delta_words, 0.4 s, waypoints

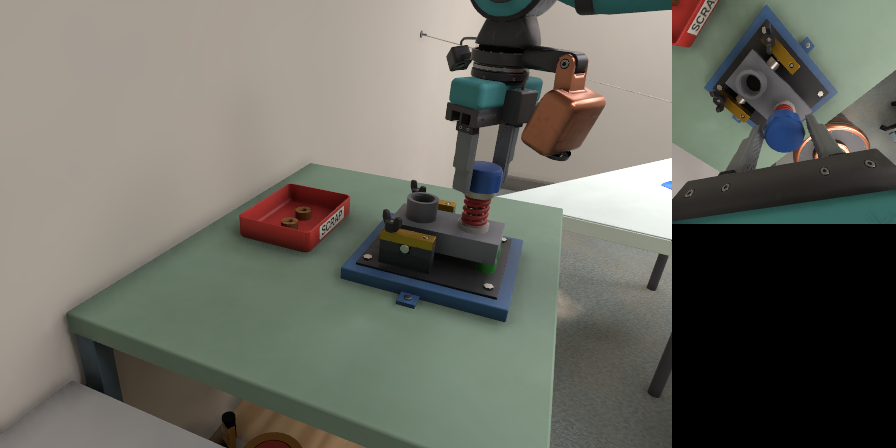R 190 204 581, 0 100 0, 82 0 57, 59. Camera 1190, 2 43 90, 100 -4 0

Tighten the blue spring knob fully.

R up 1 ccw 8 close 23
